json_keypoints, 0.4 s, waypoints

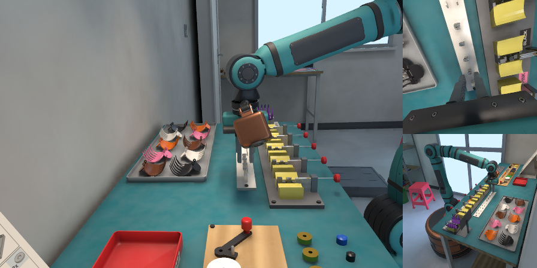R 489 -115 60, 0 0 -100, -91 42 0, 20. Camera 826 580 365, -29 -91 -29, -95 32 -5
{"arm": {"points": [489.0, -115.0, 179.7, 507.4, -122.9, 59.7, 471.2, -106.3, 59.7]}}

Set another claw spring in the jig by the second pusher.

{"arm": {"points": [489.5, -114.9, 159.9, 507.8, -122.7, 39.9, 471.5, -106.4, 39.9]}}
